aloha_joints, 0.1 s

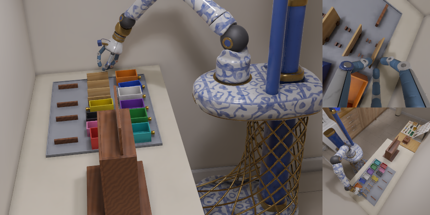R joints 44 50 7 86 34 26 19, 591 -338 884, 49 1 -87, 3 -100 0, 23, tips 0 -19 146, 17 10 147, -17 10 146. Torso joints 558. Base. Camera 543 1784 1871, -9 -86 -50, -99 12 -3
[0.776, 0.866, 0.120, 1.510, 0.598, 0.446, 0.325, 0.16, 0.000, -0.019, 0.146, 0.017, 0.010, 0.147, -0.017, 0.010, 0.146, 0.558, 0.000, 0.000, 0.000]

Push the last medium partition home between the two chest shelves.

[0.784, 0.866, 0.128, 1.516, 0.602, 0.436, 0.316, 0.16, 0.000, -0.020, 0.146, 0.017, 0.010, 0.147, -0.016, 0.010, 0.146, 0.558, 0.000, 0.000, 0.000]
